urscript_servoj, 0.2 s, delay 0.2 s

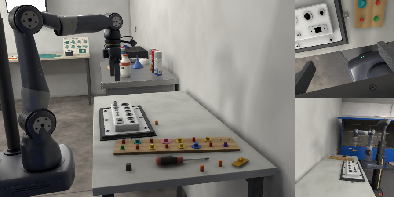R joints -21 5 82 0 92 21, 379 124 291, 0 0 -100, 0 -100 0, 110. Torso joints 461. Base. Camera 182 -1144 531, 25 93 -26, 96 -26 -3
servoj([-0.3683, 0.0935, 1.4362, -0.0004, 1.6127, 0.3683])
rq_move(0)
set_torso([0.461])
set_base([0.000, 0.000, 0.0000])

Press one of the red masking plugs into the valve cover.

servoj([-0.3667, 0.0925, 1.4369, -0.0001, 1.6125, 0.3667])
set_base([0.047, 0.053, -0.0726])
